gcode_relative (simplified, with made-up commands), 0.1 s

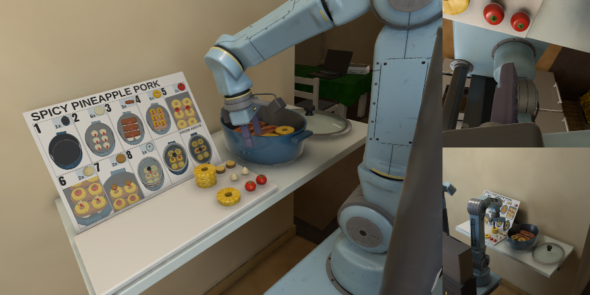R 324 91 136, -15 -9 -98, 51 -86 0, 65. Camera -124 479 432, 73 -50 -46, -61 -79 -11

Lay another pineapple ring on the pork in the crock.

G91 G1 X-6.2 Y20.2 Z-6.7 A-0.3 B-0.1 C-2.3 S65.2
